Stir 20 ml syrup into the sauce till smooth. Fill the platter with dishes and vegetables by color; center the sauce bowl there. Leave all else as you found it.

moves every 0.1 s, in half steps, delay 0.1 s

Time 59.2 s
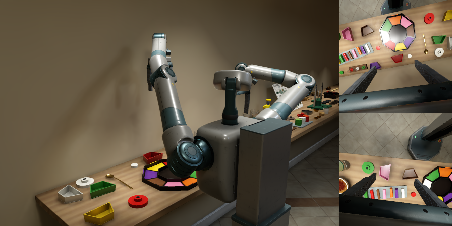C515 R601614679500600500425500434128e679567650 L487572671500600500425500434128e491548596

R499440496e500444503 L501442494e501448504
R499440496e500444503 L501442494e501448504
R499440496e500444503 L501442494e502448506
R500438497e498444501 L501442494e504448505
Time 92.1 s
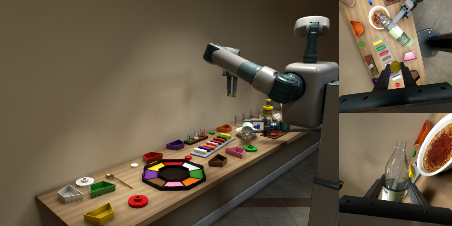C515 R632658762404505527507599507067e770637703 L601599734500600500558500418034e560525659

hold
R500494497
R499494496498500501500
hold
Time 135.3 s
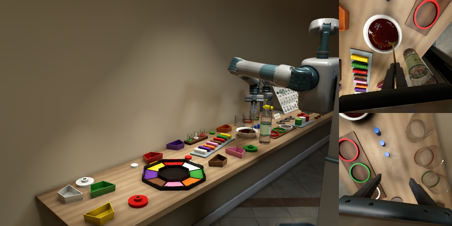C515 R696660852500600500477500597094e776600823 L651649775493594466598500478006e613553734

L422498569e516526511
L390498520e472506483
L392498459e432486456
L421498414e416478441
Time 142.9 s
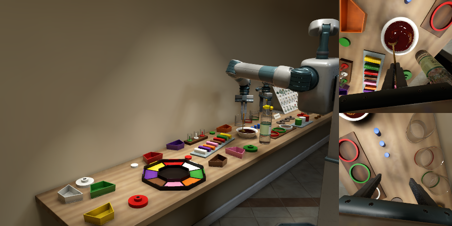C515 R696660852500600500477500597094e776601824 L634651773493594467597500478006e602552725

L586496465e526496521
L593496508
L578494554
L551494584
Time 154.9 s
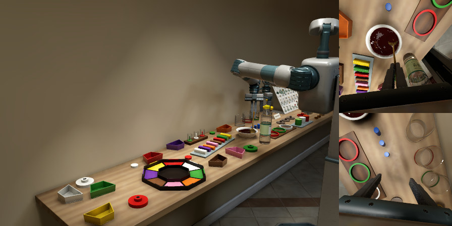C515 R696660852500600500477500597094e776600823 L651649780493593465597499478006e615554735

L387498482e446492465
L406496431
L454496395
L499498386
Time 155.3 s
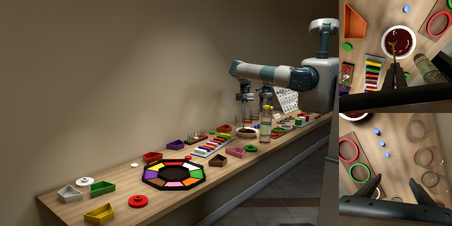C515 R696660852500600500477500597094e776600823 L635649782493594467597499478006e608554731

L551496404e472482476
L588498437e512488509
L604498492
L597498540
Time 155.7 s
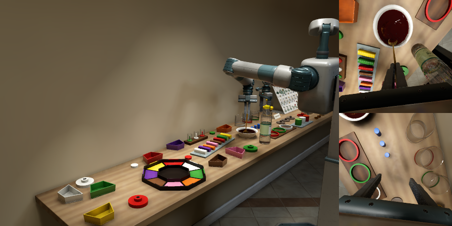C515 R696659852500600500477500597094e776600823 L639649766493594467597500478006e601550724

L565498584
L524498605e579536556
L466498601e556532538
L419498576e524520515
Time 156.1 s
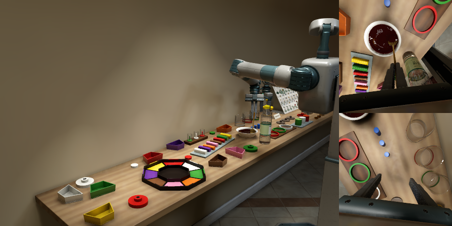C515 R696660852500600500477500597094e776600823 L651649779493593465597499478006e615555735

L393498518
L393498460
L425496414e414476439
L467498390
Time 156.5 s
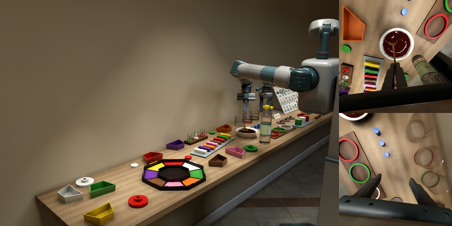C515 R696660852500600500477500597094e776601824 L635649782493594467597499478006e606554729

L524496392
L568498414e484486485
L598498461e526498521
L604496512e559510548
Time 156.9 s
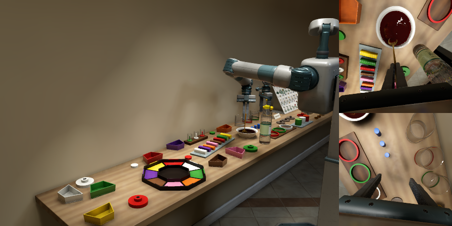C515 R696660851500600500477500597094e776600823 L639649766492594467597500477006e601550725

L586498561e578524561
L551498594e587528562
L499500606
L449496598
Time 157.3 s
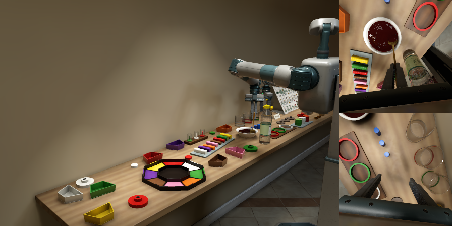C515 R696660852500600500477500597094e776600823 L651649774493594465597499478006e611553733

L406496551
L386498495e453502470
L403500438e423480448
L440500403
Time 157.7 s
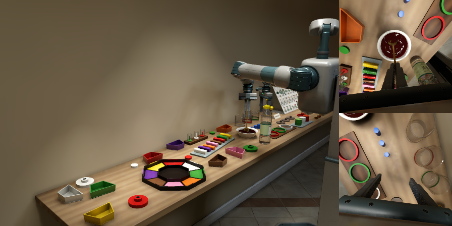C515 R696660852500600500477500597094e776600823 L637649784493594466598499478006e609555731

L497500392
L542500403
L576500445e506496505
L590502490e540506533
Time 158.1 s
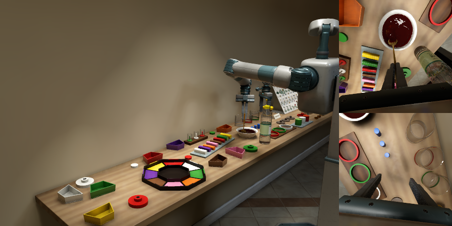C515 R696660851500600500477500597094e776600823 L637650768493594467597500477006e601551725

L578502537e562514549
L552504563e564526549
L514502572e556526541
L482502566
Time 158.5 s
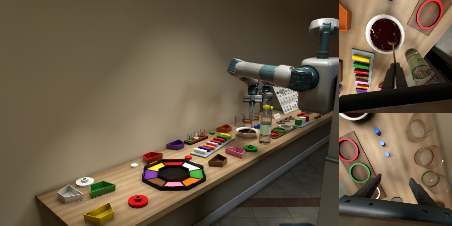C515 R696660852500600500477500597094e776600823 L649651774493594466597499478006e611554733

L454500542
L439500516
L442498483
L457498460
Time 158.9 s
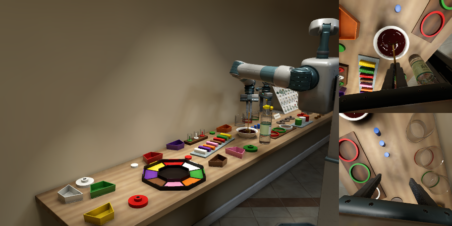C515 R696660852500600500477500597094e776600823 L643651781493594466597499478006e611556733

L482496446501500502500e466482475
L505496444
L531498454498500501500
L546498471
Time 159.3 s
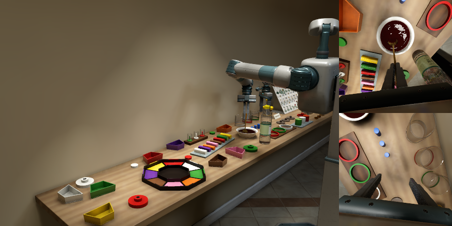C515 R696660852500600500477500597094e776600823 L639651773493594467597500478006e604552728

L550498500
L544498522499500498500
L527498542
L508498551
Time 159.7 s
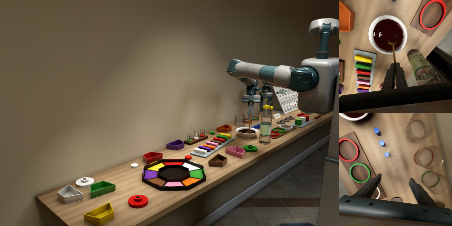C515 R696660852500600500477500597094e776600823 L646651774492594466597500478006e609554732

L480498547e525514516
Re494502499 L458498531503500500500e509506506
L447498502e483496488
L452498476
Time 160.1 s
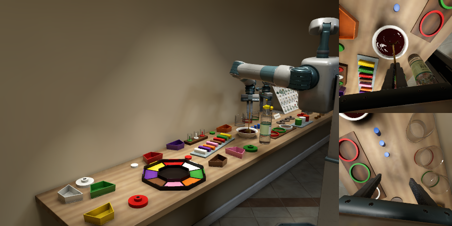C515 R696660852500600500477500597094e776599823 L644651781493594466597499478006e612556733

L480486470
L509478476
L526462485
L526450491
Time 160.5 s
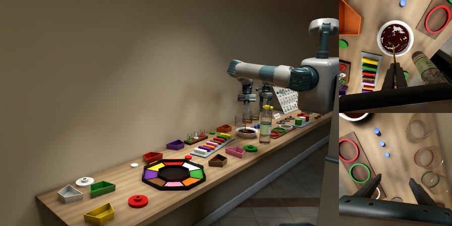C515 R696660852500600500477500597094e776600823 L640649778493594467597500478006e608553730

L516446495e506468501
L506452495
L499466496
hold
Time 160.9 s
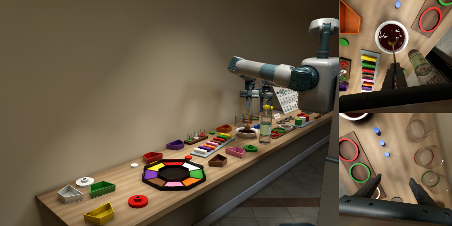C515 R696660852500600500477500597094e776600823 L643641777492594467597500478006e608547730

hold
hold
hold
hold
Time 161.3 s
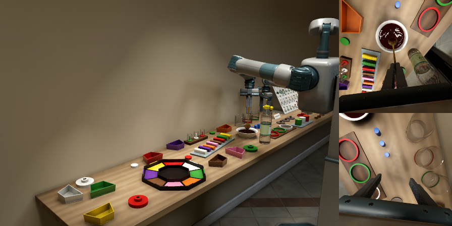C515 R696660852500600500477500597094e776600823 L642640777493594466597500478006e608547730

hold
hold
hold
hold
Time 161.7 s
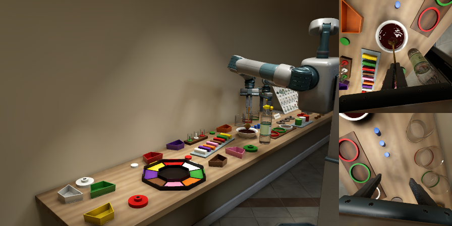C515 R696660852500600500477500597094e776600823 L642640777493594467597500478006e608547730

hold
hold
hold
hold
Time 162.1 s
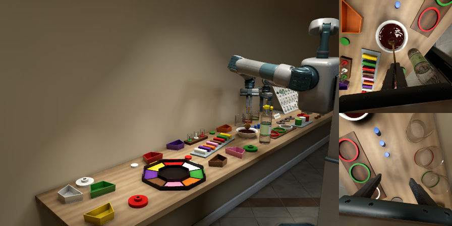C515 R696660852500600500477500597094e776600823 L642640777493594467597500478006e608547730

L500514497
L500532497
L505548486
L507552472
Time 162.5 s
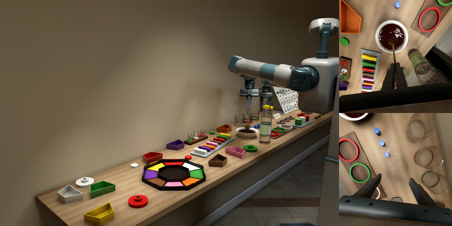C515 R696660852500600500477500597094e776600823 L643643777493594466597500478006e608550730

L506544465e492520496
L509532466
L525516484
L540506510
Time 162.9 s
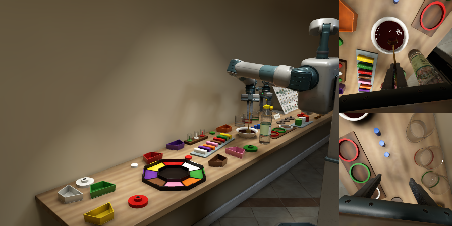C515 R696660852500600500477500597094e776600823 L644650773492594467597500478006e607552729

L541500544
L524498572
L478498574e544526529
L435498556e514520509
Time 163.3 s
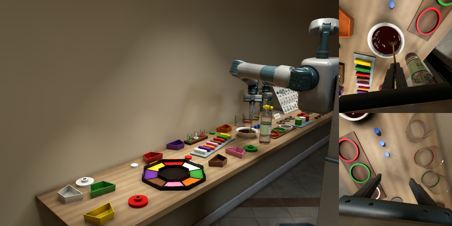C515 R696660852500600500477500597094e776600823 L649651780493594466597499478006e615556735

L406498508e471502482
L408498457e436490458
L439498416e425476446
L480496400
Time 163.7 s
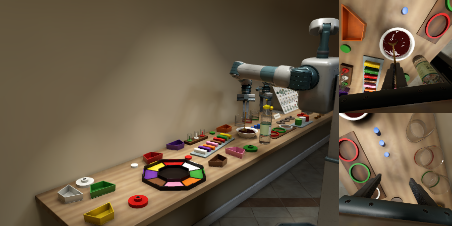C515 R696660852500600500477500597094e776600823 L636651782493594467597499478006e606554729

L529498406
L566496428
L587496472e530498523
L590498517
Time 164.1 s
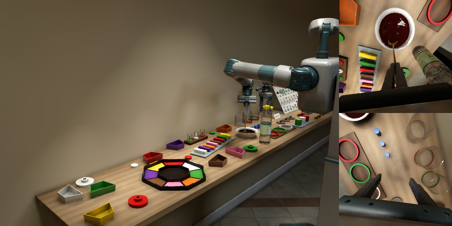C515 R696660852500600500477500597094e776600823 L640651768492594467597500478006e602552726

L572498559
L542498586
L492498593e560528540
Re494496499 L447498582e539526526
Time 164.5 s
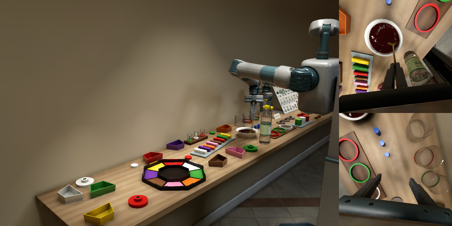C515 R696660852500600500477500597094e776601823 L651651778493594465597499478006e614556735

L412498539e493514498
L400500487e456500471
L416498438e426484451
L452498409e425478444
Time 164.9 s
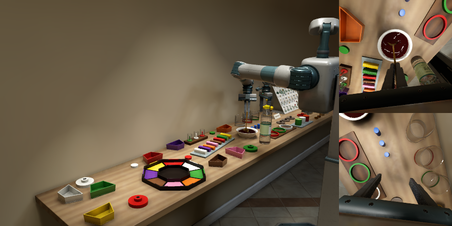C515 R696660852500600500477500597094e776601823 L637651784493594466597499478006e609556731

L500494400e445474456
L544498409
L578496447
L593498488
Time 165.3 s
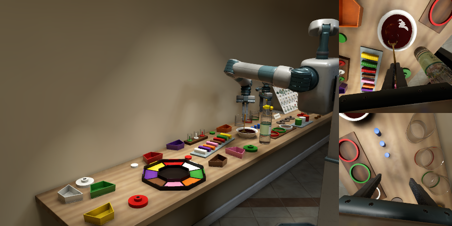C515 R696660852500600500477500597094e776601823 L637651769492594468597500478006e602551725

L586498535e562520549
L563498570e578522557
L520498593e573526550
L476500595e558530537
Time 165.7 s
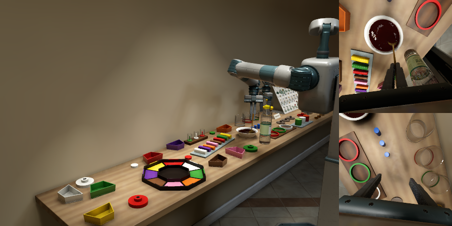C515 R696660852500600500477500597094e776601823 L651651775492594466597500478006e613554734

L429496566e516524511
L403498520e475510484
L405498466e441490462
L428498424
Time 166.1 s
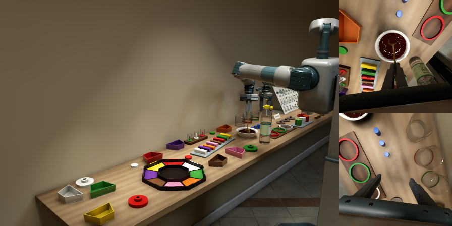C515 R696660852500600500477500597094e776600823 L640651785493594466597499478006e611556733

L474498402
L516496398
L559496426e486490488
L586496461e519498516
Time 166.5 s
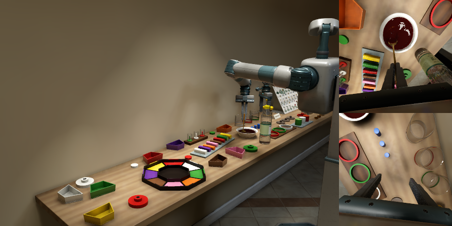C515 R696660852500600500477500597094e776600823 L636651770492594468597500477006e601552725

L592498509e555506544
L579500548
L545500584
L506498598
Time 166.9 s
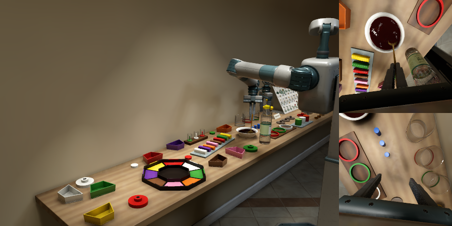C515 R696660852500600500477500597094e776601823 L650651772492594466597500478006e611554733

L455498584e539528526
L416498551e505516504
L400498497e461496474
L410498447e431488454
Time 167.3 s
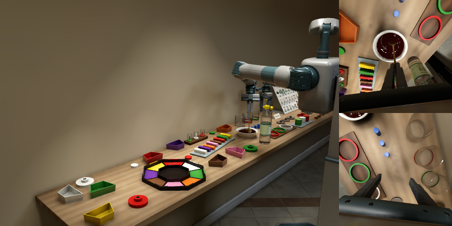C515 R696660852500600500477500597094e776600823 L642651786493594466597499478006e613557734

L447494412e424476445
L488494397e436478451
L535494406e467478472
L573492430
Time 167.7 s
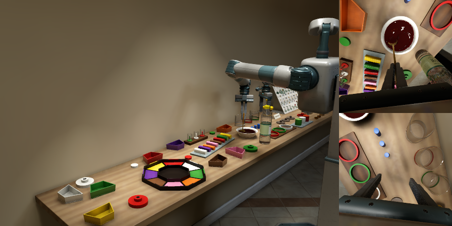C515 R696660851500600500477500597094e776600823 L634651772492594468597500478006e601552725

L594494479
L596496518
L567496530
hold
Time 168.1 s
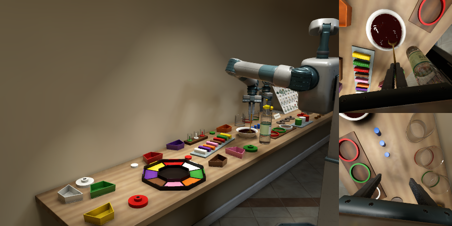C515 R696660852500600500477500597094e776600823 L649650769492594466597500478006e608553730

hold
hold
hold
hold
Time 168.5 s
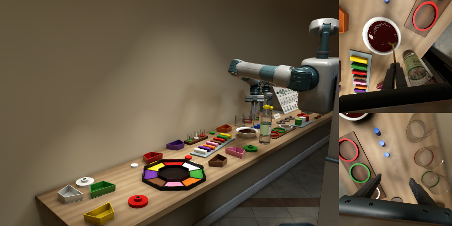C515 R696660852500600500477500597094e776600823 L651650771493594466597500478006e609553731

L504498539e531510522
L502496576e555520536
L470496597e559524538
L434496585e534528522
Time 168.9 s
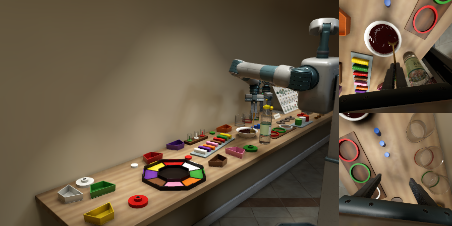C515 R696660852500600500477500597094e776600823 L651650779493594466597499478006e615555735

L401496534e484508489
L390494477e440492460
L412494423e417476442
L455496394
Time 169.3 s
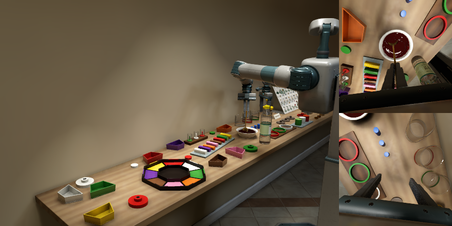C515 R696660852500600500477500597094e776601823 L636649784493594467597499478006e608554730

L513496388
L559496406
L592496449e515498514
L606498498e552504543
